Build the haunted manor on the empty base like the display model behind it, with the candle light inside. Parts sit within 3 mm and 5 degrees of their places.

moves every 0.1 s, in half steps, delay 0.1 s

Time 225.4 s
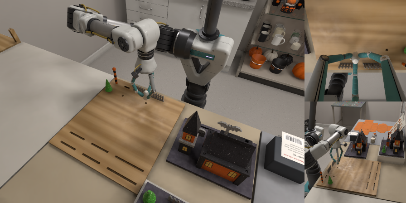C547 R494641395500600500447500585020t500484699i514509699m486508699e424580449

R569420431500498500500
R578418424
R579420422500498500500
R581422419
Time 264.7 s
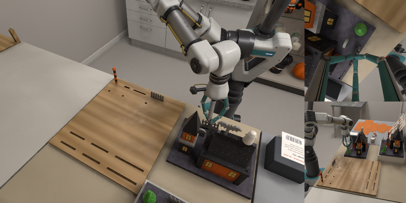C547 R559645360510599489546505589001t500491698i505503697m497503697e504547440

R502506501504500507500
R510506498508500515500e523480461
R514508497508500516500e524484450
R514510497505500513500e512496460
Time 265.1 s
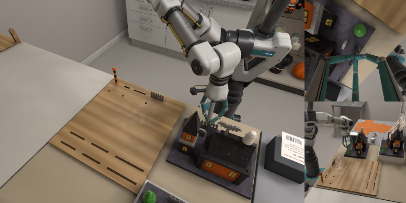C547 R559646361507599490546505589001t500491698i505503697m497503697e506545437

R508510500502500508500e502506475
R504506501501500504500
R502502501
hold
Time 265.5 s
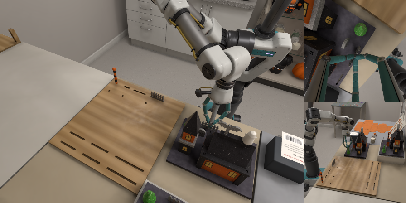C547 R560648360501600493545506589001t500491698i505503697m497503697e508544432

hold
Rt500511496i487492494m513491494
Rt500505499i494496498m506496498
Rt500499500i501500500m499500500
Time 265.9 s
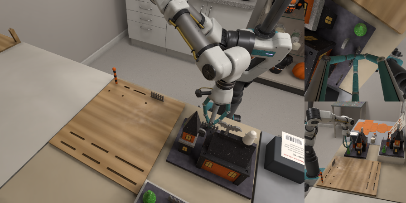C547 R560649360501600493545506589001t500490698i505503697m497503697e508544432

Rm499500500
Rt500499500i501501500m499501500
Rt500499500i502501500m498501500
hold
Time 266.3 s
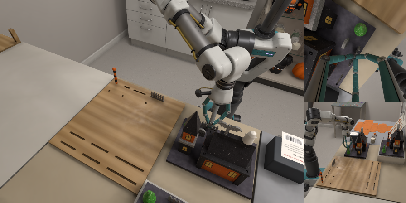C547 R560649360501600493545506589005t500488699i506505698m495505698e508544432

Rt500499499
hold
hold
hold
R502486501t500500501i503501500m496502500
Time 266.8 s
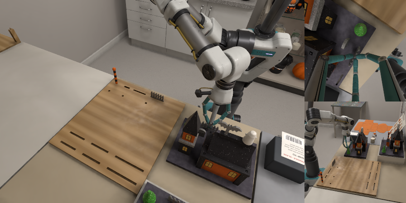C547 R560649360501600493545506589008t500487698i508505698m493505698e508544432

R502472501t500496501i506503501m493503501
R502456501t500496501i507503501m492503501
R501444504t500496501
R490430511i503501501
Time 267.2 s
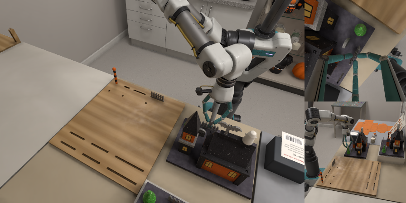C547 R560645360501600493545506589018t500484699i513508699m487508699e509544433

R475420525
R446426549502500501500
R421444570504502501500e446554596
R400470585
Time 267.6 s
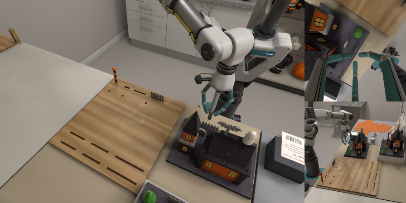C547 R556633363501600493545506589023t500482699i516509700m485509699e507543442

R393492591504502501500
R390508594505500503500
R394516593507500502500
R404520584
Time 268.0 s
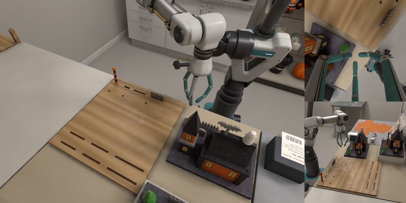C547 R541630376501600495546504589023t500482699i516509700m485509699e495559460

R414520576505502503500
R426520564505502503500
R445516549e475622517
R461512535505500503500e493558522
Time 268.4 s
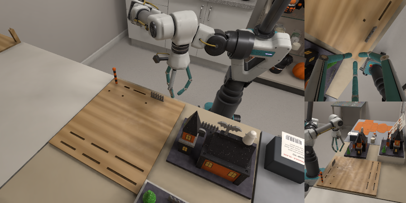C547 R524633390501600496547502588023t500482699i516509700m485509699e486586471

R472506528e510500539
R476506527e516480547
R475508523
R472508522
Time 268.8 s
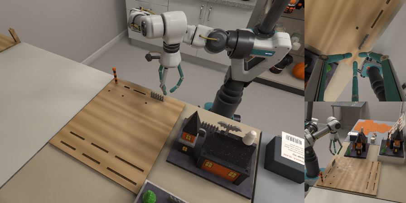C547 R516636397500600499547501588023t500482699i516509700m485509699e486592476

R473506525
R469512531502500501500
R461520535
R468518529
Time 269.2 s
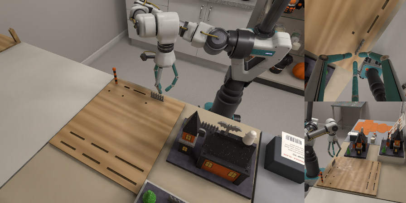C547 R512638400500600499547501588023t500482699i516509700m485509699e490586485

R482510519
R496502507
hold
hold
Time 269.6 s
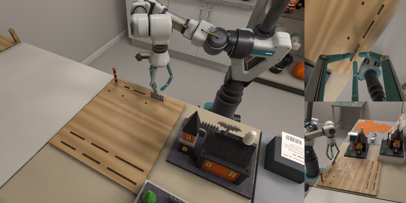C547 R507641404500600500547500588023t500482699i516509700m485509699e493583491

R502516500
R502536500t500502500i497499500m501499500
R502550500t500505500i495498500m503498500
R502550500
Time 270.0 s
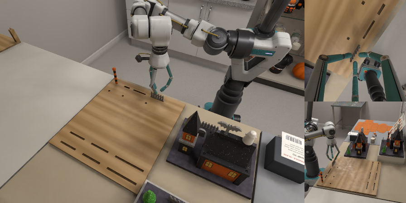C547 R506643404500600500547500588022t500482699i515509700m485509699e494583491

R502534501t500503500i497498500m503498500
Rt500503499i495497498m504498499
Rt500501500i500499500m501500500
Rt500502499i497498499m502499499
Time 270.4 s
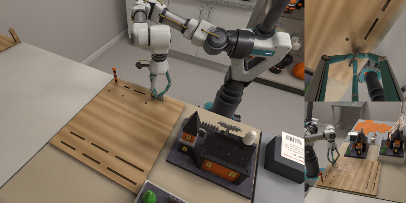C547 R506650404500600500547500588012t500488699i510506699m489506699e494583492

Rt500507498i491495497m508495497
Rt500513495i483491493m515491494
Rt500514495i485490493m515491494
Rt500514495
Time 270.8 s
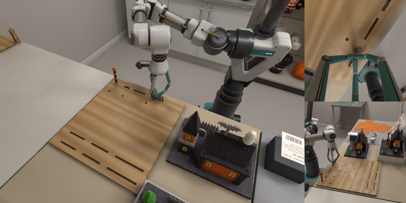C547 R506650404500600500547500588004t500490698i505505698m493504697e494582492

Ri489490495
Ri489489495m511491495
hold
hold
R502484500i490488494
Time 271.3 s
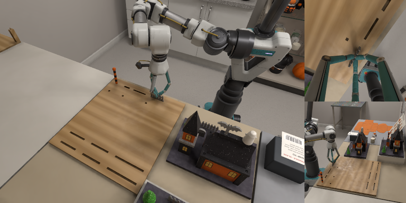C547 R506650404500600500547500588001t500491698i504504698m495504697e494582492

R502470500
R504452499e497506495
R508440498m510490495e493508489
R524434488e485508475
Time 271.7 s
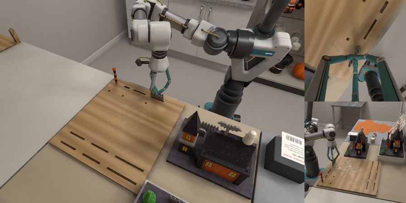C547 R506645404500600500547500588001t500491698i504504698m495504697e494583492

R541436475i491487494e481496459
R555448463500500498500e475500442
R561464457e471508429
R563474457498500499500e470520425
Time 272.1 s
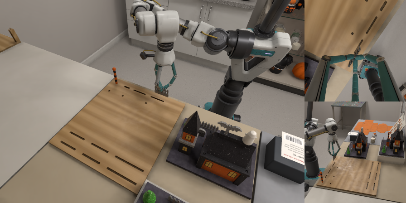C547 R512636400500600500547500588001t500490698i504503698m495503697e491583485

R565480456498500499500e481496435
R571480453495500497500i492487494m509490495e501454448
R576482450e518416456
R586482443
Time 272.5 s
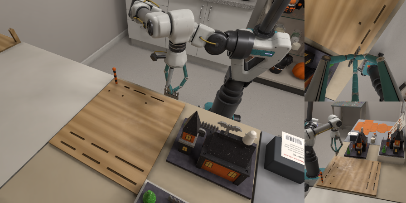C547 R523633392501600498547501588001t500490698i504503697m495503697e488580474

R597484434497498497500
R607486425495498497500i493487495
R612488422495498495500
R612490422
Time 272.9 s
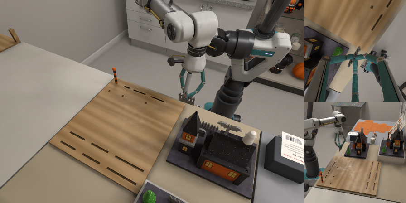C547 R539631381501600497546502589001t500490698i504503697m494503697e496559464

R612492422495500495500
R611494424495500495500i494486495m508490496
R610496422493500496500e542460398
R610500422495500495500e527490386
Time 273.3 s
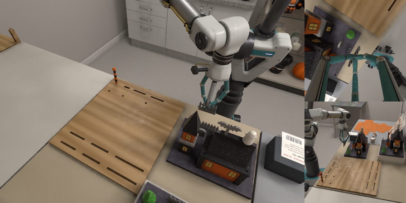C547 R557630368503600496546502589001t500490698i504502697m495503697e507543448

R610506422495498495500i486492493m513493494e513514375
R610512422495498495500e512530369
R609520425e514540368
R602534432495500495500e514554370
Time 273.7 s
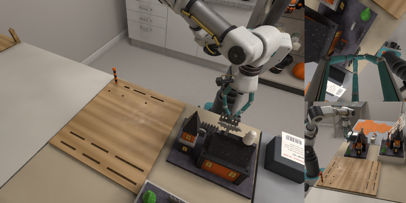C547 R576631355505600493545504589001t500490698i503504697m495503697e512541427

R590554440e509568376
R567564456e499572399
R541564475t500513495i488489493e492564430
R518548491498500499500e489544464
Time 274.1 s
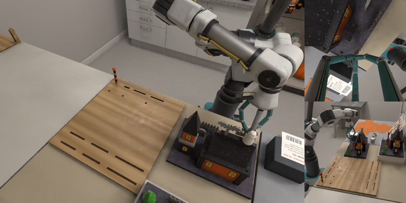C547 R590640345506599492545504589001t500490698i503504697m495503697e516550406

hold
hold
hold
R502500501
